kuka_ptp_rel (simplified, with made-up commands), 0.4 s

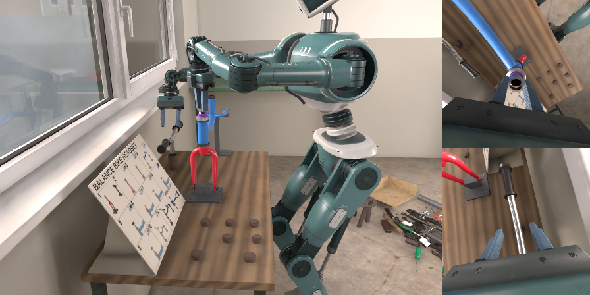R joints 77 49 -86 61 -68 71 -71, 578 -314 209, 10 45 -89, 97 -23 -1, 56. L joints 91 7 -79 81 90 -101 99, 458 -33 350, -2 -2 -100, -42 91 -1, 31. Torso joints 395. Base. Camera 562 1264 662, -12 -93 -34, -99 14 -2

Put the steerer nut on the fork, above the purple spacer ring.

R: PTP_REL {A1 -0.03, A2 -0.14, A3 0.01, A4 -0.26, A5 0.04, A6 0.05, A7 -0.12}
L: PTP_REL {A1 -0.98, A2 0.07, A3 -0.56, A4 0.20, A5 -0.79, A6 0.80, A7 -0.05}
L: GRIP(0.7)
